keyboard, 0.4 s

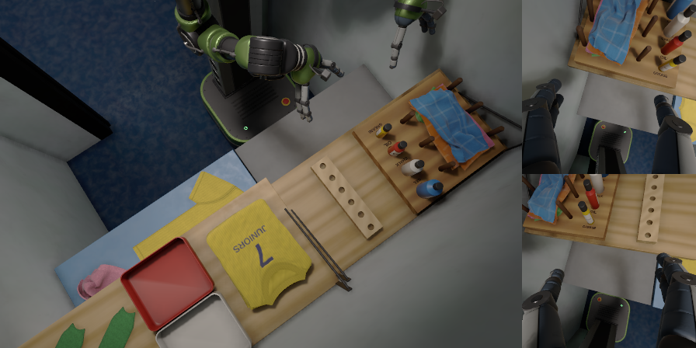R 161 876 382, 49 82 -29, -62 9 -78, 126, tips 0 -75 145, 12 74 146, -12 74 146. L 405 876 522, 34 86 -37, -71 -2 -70, 126, tips 0 75 146, 12 -74 146, -12 -74 147. Base. Camera 1376, 0 98 19, 100 0 0

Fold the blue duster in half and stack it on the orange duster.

esc
